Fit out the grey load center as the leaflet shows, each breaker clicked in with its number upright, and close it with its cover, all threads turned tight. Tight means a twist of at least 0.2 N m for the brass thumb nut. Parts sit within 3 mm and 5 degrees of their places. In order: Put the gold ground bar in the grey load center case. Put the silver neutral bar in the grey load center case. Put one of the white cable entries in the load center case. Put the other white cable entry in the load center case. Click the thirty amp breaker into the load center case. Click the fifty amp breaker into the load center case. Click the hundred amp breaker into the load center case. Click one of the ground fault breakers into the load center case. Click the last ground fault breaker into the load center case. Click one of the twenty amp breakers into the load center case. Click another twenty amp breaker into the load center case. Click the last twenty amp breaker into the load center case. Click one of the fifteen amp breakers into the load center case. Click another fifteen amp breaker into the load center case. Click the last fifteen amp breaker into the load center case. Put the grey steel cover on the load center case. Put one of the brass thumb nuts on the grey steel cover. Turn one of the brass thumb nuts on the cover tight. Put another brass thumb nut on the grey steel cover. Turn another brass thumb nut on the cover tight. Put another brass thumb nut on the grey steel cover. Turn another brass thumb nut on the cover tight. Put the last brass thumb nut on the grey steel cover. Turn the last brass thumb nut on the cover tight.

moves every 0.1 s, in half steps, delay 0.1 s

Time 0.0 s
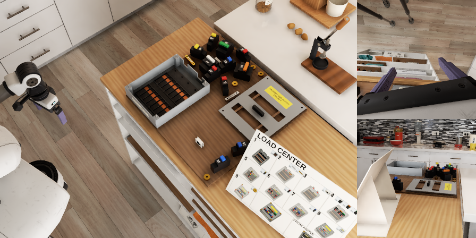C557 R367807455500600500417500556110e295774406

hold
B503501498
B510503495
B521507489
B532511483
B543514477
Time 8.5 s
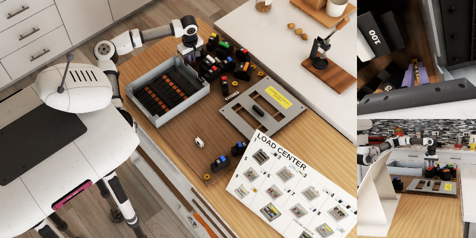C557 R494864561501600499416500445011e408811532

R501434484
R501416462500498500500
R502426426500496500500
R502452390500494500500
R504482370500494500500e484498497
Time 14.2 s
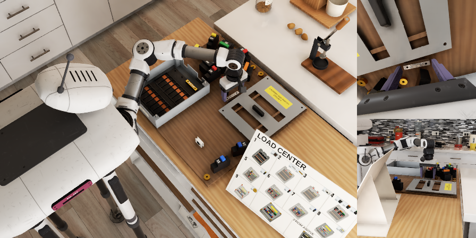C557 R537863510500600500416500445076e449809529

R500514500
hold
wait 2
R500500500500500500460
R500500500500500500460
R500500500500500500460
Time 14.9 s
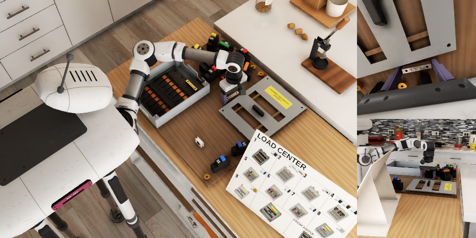C557 R537866510500600500416500445076e449811530

R500500500500500500460
R500500500500500500490
R500500500500500500490
R500500500500500500490
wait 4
R500480500
R500458500
R500430500
R496414502500502500500
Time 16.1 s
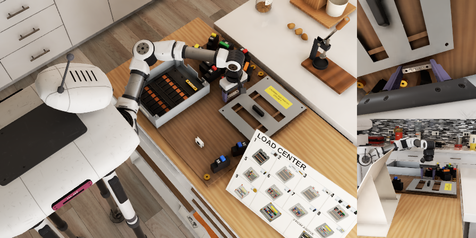C557 R537864510500600499416500445069e449810529

R475412514500512500500
R448426530500526500500
R416454550500542500500
R395480560500556500500
R385496566500566500500
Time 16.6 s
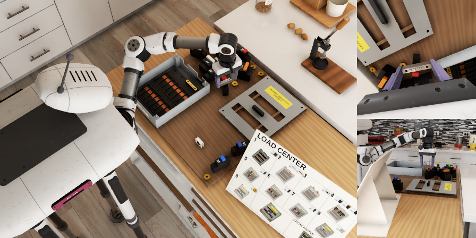C557 R527844515501600500408501460069e439803529

R383500567500574502500
R383500567500578502500e387520504
R383504567500578502500e386508491
R385512566502578502500e385502481
R393528562500576500500e393504476
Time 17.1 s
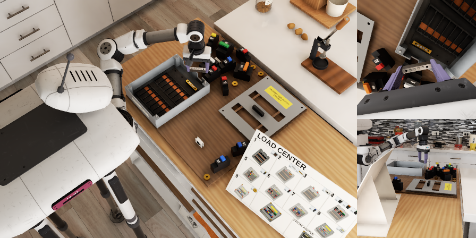C557 R498843532501600499403501523069e410809532

R418548548500572500500e417512480
R445562532500564502500e446532492
R473560516502552502500e474538502
R489546507500538500500
R496524502500520500500
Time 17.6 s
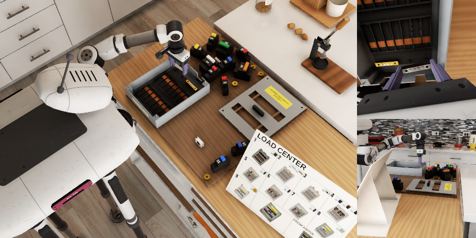C557 R479855542500600499432501573069e392815528

hold
hold
hold
R502504500
R502508500
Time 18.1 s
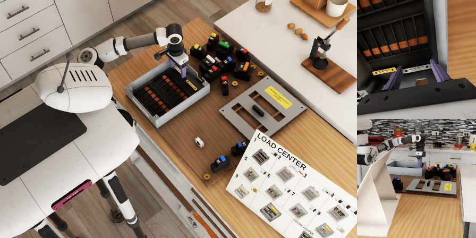C557 R479858543500600499438501579069e391817529

R500512500
R500512500
R500514500
R500514500
R500514500
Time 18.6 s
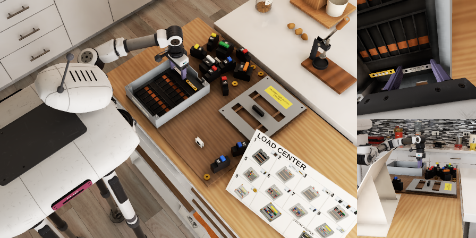C557 R479861543500600499438501579069e391818529

R500512500
R500508500
hold
hold
R500502500500500500512
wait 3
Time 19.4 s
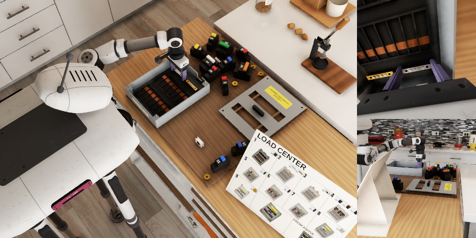C557 R479863543500600499438501579069e391820529

hold
hold
hold
hold
R500480500
R502458500500500500488
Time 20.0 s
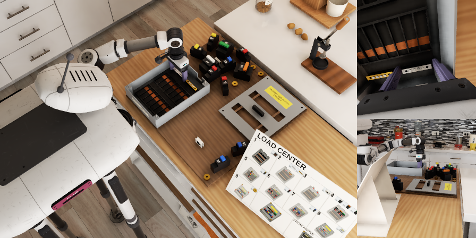C557 R479863543500600499438501579081e391820529

R510434503
R525422508500500500475
R557428520
R590446531500502500470
R609472538
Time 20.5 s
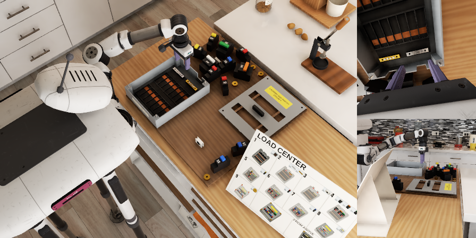C557 R487847545500600499438501579053e398812530

R617490541502502500500
R619500543
R617506541502502500500
R602516536
R578526528
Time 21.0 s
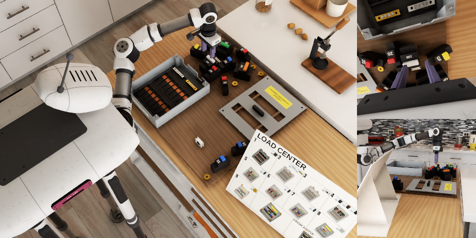C557 R516845556500600499440501580044e429809533

R545536517
R518542507
R502540502
R498528502
R500514500
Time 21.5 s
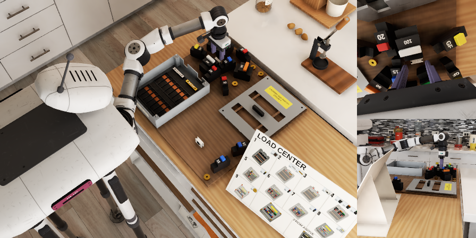C557 R524853559500600499440500580044e440814533

hold
hold
hold
R500514500
R500526502
R500532502
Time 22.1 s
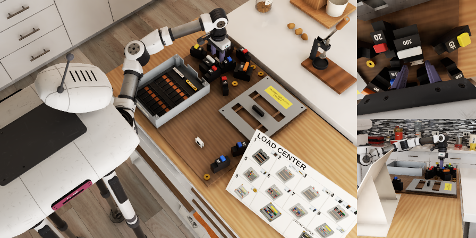C557 R524856559500600500440500580044e439815533

R500526500
R500518500
R500512500
hold
R500502500
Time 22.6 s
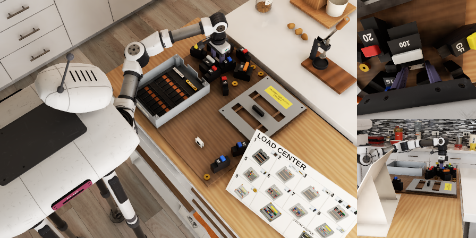C557 R524861559500600500440500580044e438818534

hold
hold
R500500500500500500460
R500500500500500500460
R500500500500500500460
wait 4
R500500500500500500490
R500500500500500500490
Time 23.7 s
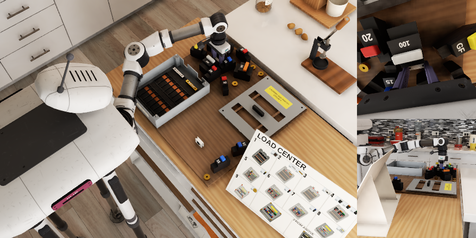C557 R524861559500600500440500580037e438818534

R500500500500500500490
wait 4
R500486500
R500472500
R500452500
R498440498
R493426489
R484420477
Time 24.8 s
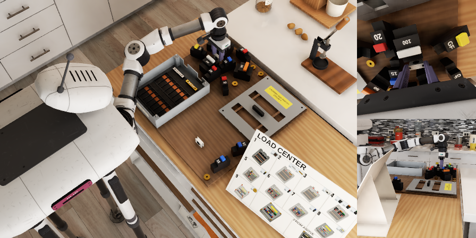C557 R524853559500600500440500580037e439814533

R463430453
R445452428
R432478413500498500500
R430494411498498500500e416486498
R440510419
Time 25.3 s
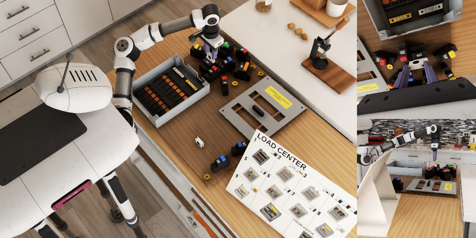C557 R514838545501600501440500580037e428806532

R451520434
R469526458498498502500
R482528477
R493520491
hold
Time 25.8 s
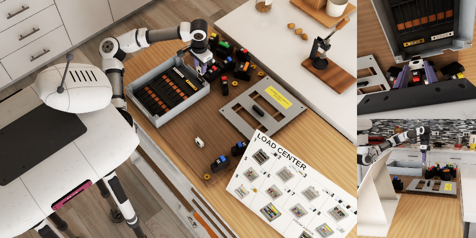C557 R503843531500600500439500579037e416806531

R500500500
hold
hold
R500504500
R500506500
R500512500
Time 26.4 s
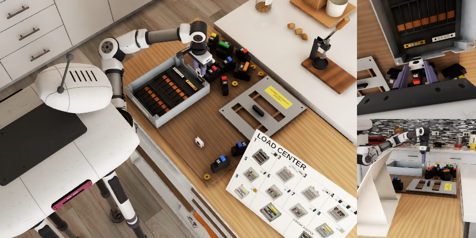C557 R503844531500600499439500579037e415807531

R500514500
R500516500
R500516500
R500518500
R500518500
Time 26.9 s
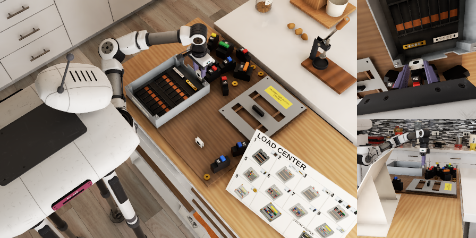C557 R503847531500600499439500579037e415809532

R500516500
R500514500
R500510500
hold
hold
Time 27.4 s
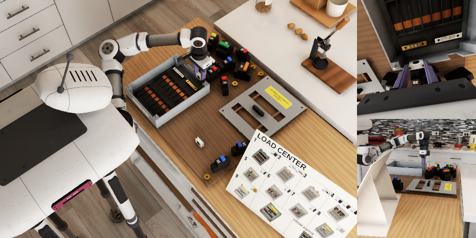C557 R503851531500600499439500579037e414810532

hold
R500500500500500498512
hold
hold
hold
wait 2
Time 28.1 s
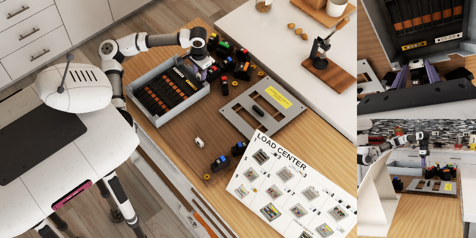C557 R503851531501600500439501579049e414811533

hold
hold
R500482500
R500464494500498500492
R499458462500488500500
R498468424500474500485
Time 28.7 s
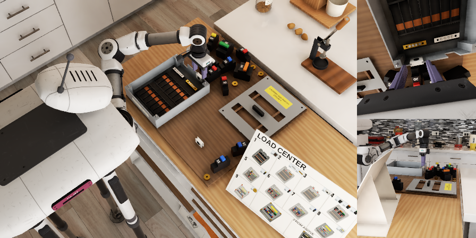C557 R503847530501600499437501578049e414809532

R496482387500456500500e501452480
R494492367500440500481e507456482
R493498355498428500500e523476492
R495500353498422500500e542492501
R495502353498418500500e556494500
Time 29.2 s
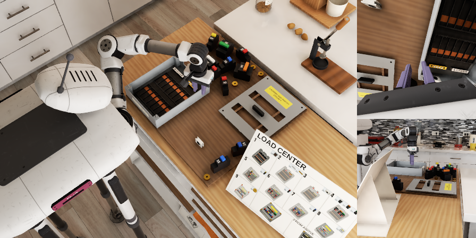C557 R501843499501600500409501541026e416800529

R495502353498418500500e574500500
R495504353498418500500e592508499
R494508359496418500500e599502491
R495526381496424500500e595512491
R497542411498432500500e577516492
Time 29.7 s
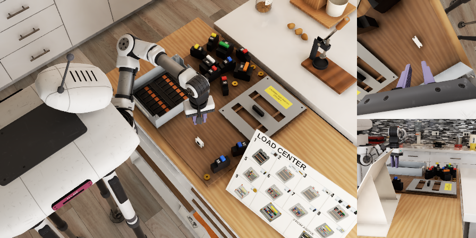C557 R500845463500600500404500471026e436799528

R498550448498446500500e552526498
R500542476498460500500e532530504
R499524492498478500500e516524507
R500510498e506512504
hold
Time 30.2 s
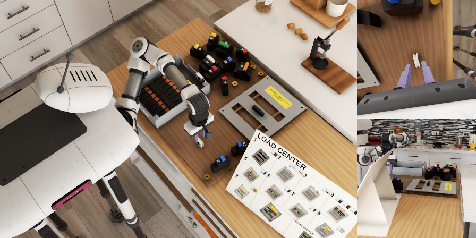C557 R500854454500600500421500439026e448804527

hold
R500512502
R500528502
R500544502
R500550500
